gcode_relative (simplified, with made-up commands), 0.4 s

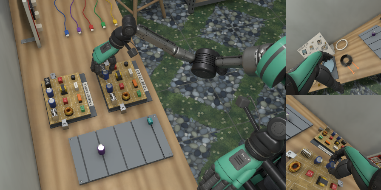R 539 -599 79, 0 0 -100, 98 -18 0, 17, tips 15 30 125, 25 60 126, 6 63 125, -10 43 56, -22 42 51. L 491 9 278, 0 0 -100, -100 0 0, 96, tips 15 12 123, 21 -106 124, 4 -106 125, -13 -107 122, -28 -104 102. Base. Camera 832 210 1104, -29 -51 -81, -87 49 1

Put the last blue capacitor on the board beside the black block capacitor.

T1 G91 G1 X-0.4 Y-0.8 Z-9.4 A0.0 B0.0 C0.0 S2.3
